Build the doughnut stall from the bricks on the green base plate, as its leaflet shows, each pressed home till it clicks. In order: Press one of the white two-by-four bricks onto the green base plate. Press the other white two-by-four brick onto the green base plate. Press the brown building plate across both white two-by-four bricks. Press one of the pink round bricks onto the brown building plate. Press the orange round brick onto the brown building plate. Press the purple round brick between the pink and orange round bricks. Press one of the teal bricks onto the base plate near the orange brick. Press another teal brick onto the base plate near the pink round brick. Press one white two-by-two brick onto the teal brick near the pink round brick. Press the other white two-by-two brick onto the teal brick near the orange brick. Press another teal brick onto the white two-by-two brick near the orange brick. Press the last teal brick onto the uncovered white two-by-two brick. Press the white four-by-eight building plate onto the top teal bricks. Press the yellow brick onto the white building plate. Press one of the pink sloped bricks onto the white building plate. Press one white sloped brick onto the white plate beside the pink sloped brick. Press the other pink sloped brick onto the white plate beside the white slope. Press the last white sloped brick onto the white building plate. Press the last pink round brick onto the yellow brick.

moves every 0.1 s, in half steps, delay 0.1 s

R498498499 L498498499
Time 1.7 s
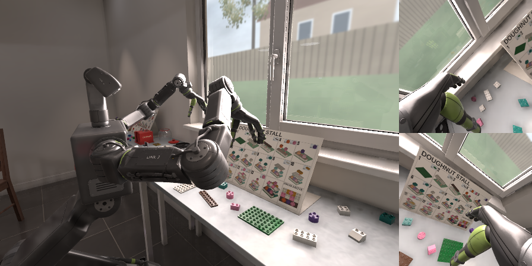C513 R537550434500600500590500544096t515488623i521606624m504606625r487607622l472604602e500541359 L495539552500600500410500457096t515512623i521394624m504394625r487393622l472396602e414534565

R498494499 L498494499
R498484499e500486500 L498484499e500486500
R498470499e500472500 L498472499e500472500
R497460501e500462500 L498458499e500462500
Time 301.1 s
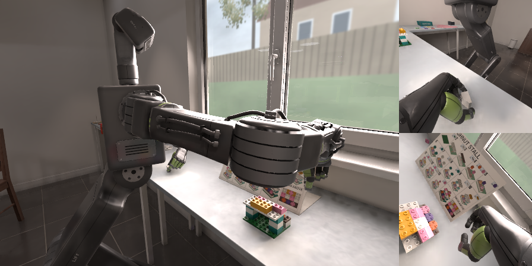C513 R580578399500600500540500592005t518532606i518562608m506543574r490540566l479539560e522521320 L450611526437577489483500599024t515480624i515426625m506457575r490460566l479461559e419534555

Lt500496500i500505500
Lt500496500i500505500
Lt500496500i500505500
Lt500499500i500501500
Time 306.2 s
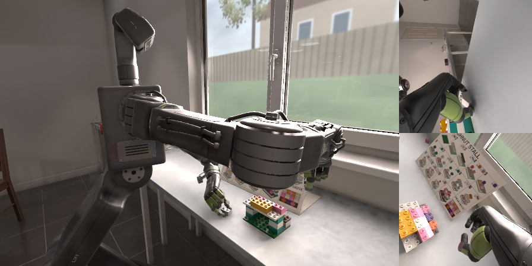C513 R580578398500600500539500592009t517530606i518565608m506544574r490540566l479539560e522521320 L520613423561564454560500580020t515477624i516430626m506455563r490457556l478459551e464567523

R465476513500480500500 L497456512503484503500t500506500i500494500m500500506r500502506l501502505
R453490520500470500500 L494462523506474508500m500500506
R444506524500466500500 L492470529505468512500i499495500m500500505r500500503
R441516525500464500500 L493476531503464511500i499498500m500501505r500500502l500500502
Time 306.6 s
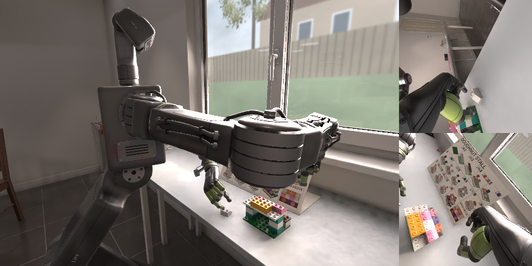C513 R572575401500600500523500597014t517527606i517568608m506544574r490540566l479539560e521521320 L519605427564568465548500588029t515483624i516423626m506456570r490460562l479461556e462565528

R440520523500464500500 L493480531503462511500r500500502
R442520523500462500500 L493482533505462512500l500500502
R442522523500462500500 L491486533503464513500r500500502
R441522525500464500500 L491488533503464513500r500500502l501500502
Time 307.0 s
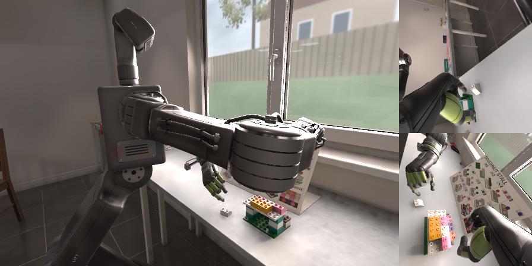C513 R560580406500600500495500600014t517527606i517568608m506544574r490540566l479539560e522524321 L518601434565575485522501597030t515484624i515422626m506456574r490460564l478461558e454569528

R442524523500464500500 L491488533503464513500r500500502
R442522523500464500500 L491488531501464513500
R442522523499464502500e515508519 L491490531499464512500
R439522525500464500500e517506521 L491490533499464510500
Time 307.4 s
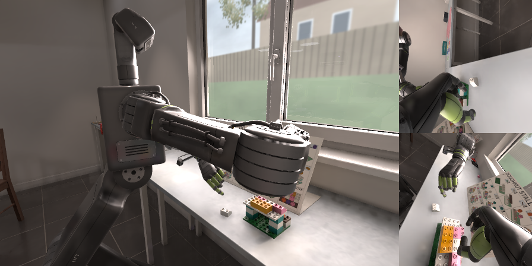C513 R549584411500600500472500596014t517527606i517568608m506544574r490540566l479539560e523526323 L516600441560580500499501600030t515484624i515422626m506456574r490460566l479461559e450572527

R441522525500464500500 L491492533499464512500
R440522523500464500500 L491492533497464512500
R442524523500464500500 L491494533497464512500
R442526523500462500500 L491494533497464512500
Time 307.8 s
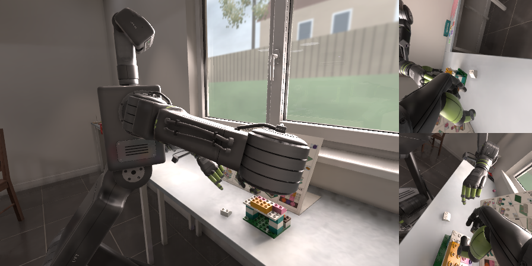C513 R535590416500600500444500583014t517527606i517568608m506544574r490540566l479539560e528529329 L514598449549586515469501595030t515484624i515422626m506456574r490460566l479461560e444576526

R442528523500462500500 L490494535495464511500
R444532524500466500500 L488496534495464509500
R453538518500472500500 L488496534495464509500
R468538512500480500500 L488496534493464509500
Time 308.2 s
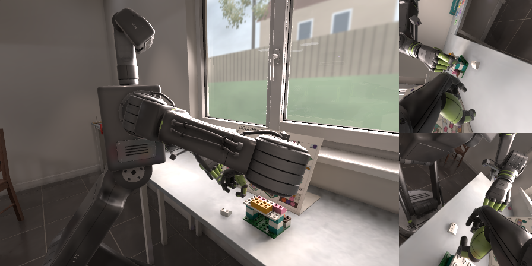C513 R523598421500600500424500565014t517527606i517568608m506544574r490540566l479539560e532534337 L512598457536590523444501583030t515484624i515422626m506456574r490460566l479461560e440578524

R482528505 L488498534493464510500
R493514502500498500500 L488498536492464508500
R498504501 L488498536492464508500
L487500538492464508500
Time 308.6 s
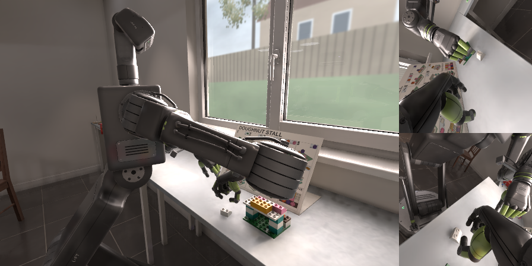C513 R520603422500600500420500560014t517527606i517568608m506544574r490540566l479539560e532537339 L510597464525593526426501567030t515484624i515422626m506456574r490460566l479461560e437579523

L487500538492464506500
L487500538490464506500
L487500538490464506500
R498498499 L487500540491464504500
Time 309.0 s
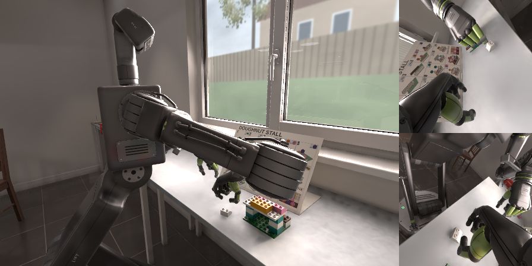C513 R520603422500600500420500560014t517527606i517568608m506544574r490540566l479539560e532537339 L507598472513596524410501544030t515484624i515422626m506456574r490460566l479461560e431580523

L487500540489464503500
L486500542489464503500
L486502542489464503500
L488502542489464501500
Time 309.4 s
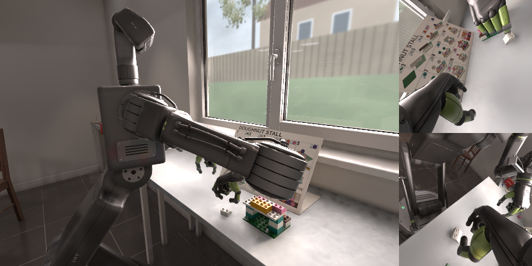C513 R520603422500600500420500560014t517527606i517568608m506544574r490540566l479539560e532537339 L504598481504598518402501519030t515484624i515422626m506456574r490460566l479461560e425581523

L488502544489464501500
L488502544490464499500e471494506
L487502546490464499500
L489502547488464499500
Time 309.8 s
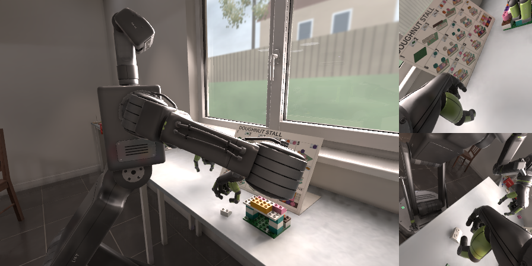C513 R520603422500600500420500560014t517527606i517568608m506544574r490540566l479539560e532537339 L501599491500600508401501488030t515484624i515422626m506456574r490460566l479461560e417580524

L488502549488464497500
L490502549491464495500
L490502551491464495500
L492502552489464495500
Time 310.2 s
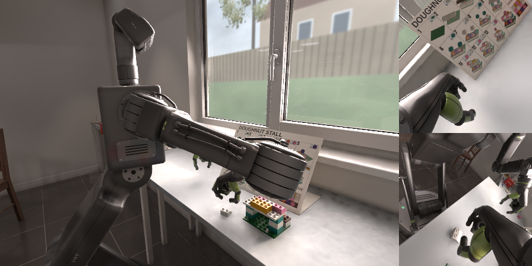C513 R520603422500600500420500560014t517527606i517568608m506544574r490540566l479539560e532537339 L499600500501600501407501464030t515484624i515422626m506456574r490460566l479461560e412579524

L493502554489466495500
L493502554491466493500
L494502559491464493500
L496500559492464492500
